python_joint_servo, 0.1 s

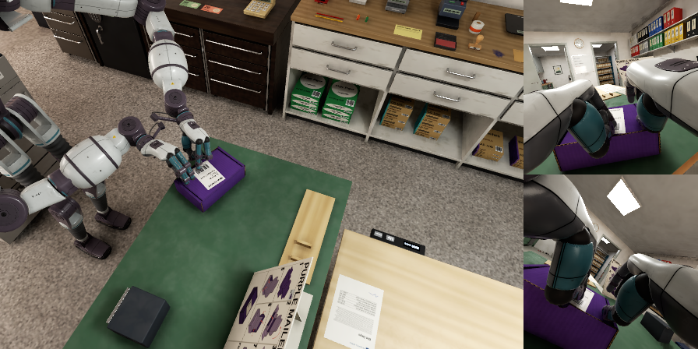R joints 45 17 -66 100 -45 -89 82, 718 11 938, 67 -26 -70, 65 -25 72, 32, tips 22 33 153, 30 84 155, 5 84 155. L joints 70 51 -89 101 -19 -19 117, 729 85 917, 31 -54 -78, -87 17 -46, 0, tips 30 -54 100, 26 -60 154, 8 -54 93. Torso joints 547. Base. Camera 1176 -538 1879, -19 56 -81, 94 35 3
right.servo_j([0.793, 0.298, -1.154, 1.737, -0.785, -1.546, 1.432])
right.gripper.move(0.032)
right.move_thumb(0.022, 0.033, 0.153)
right.move_index(0.030, 0.084, 0.155)
right.move_middle(0.005, 0.084, 0.155)
left.servo_j([1.222, 0.887, -1.558, 1.766, -0.327, -0.324, 2.036])
left.gripper.move(0.000)
left.move_thumb(0.030, -0.054, 0.100)
left.move_index(0.026, -0.060, 0.154)
left.move_middle(0.008, -0.054, 0.093)
torso.move(0.547)
base.move(0.000, 0.000, 0.000)

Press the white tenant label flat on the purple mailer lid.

right.servo_j([0.792, 0.298, -1.157, 1.727, -0.787, -1.542, 1.437])
right.gripper.move(0.048)
right.move_thumb(0.019, 0.016, 0.155)
left.servo_j([1.222, 0.885, -1.557, 1.763, -0.327, -0.323, 2.035])
left.move_thumb(0.030, -0.054, 0.099)
left.move_index(0.026, -0.059, 0.154)
left.move_middle(0.008, -0.055, 0.093)
